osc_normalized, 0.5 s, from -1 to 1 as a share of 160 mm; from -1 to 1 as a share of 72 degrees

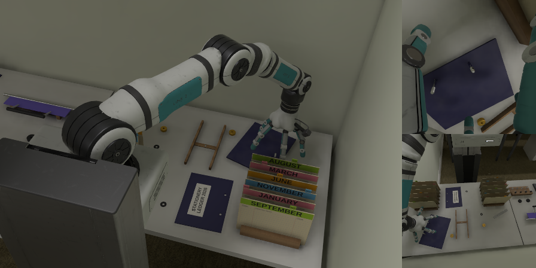R 603 -348 77, -17 8 -98, 12 99 6, 158, tips 0 -90 147, 113 -37 129, 53 72 147, -53 72 147, -112 -37 130. Base. Camera -487 -351 1135, 70 18 -69, 27 -96 2

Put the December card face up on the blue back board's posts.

[-0.053, 0.234, 0.238, -0.020, -0.018, -0.052, -0.69, 0.000, 0.112, -0.004, 0.000, 0.000, 0.000, -0.058, -0.075, -0.003, 0.059, -0.080, -0.004, 0.006, 0.002, 0.007, 0.000, 0.000, 0.000]
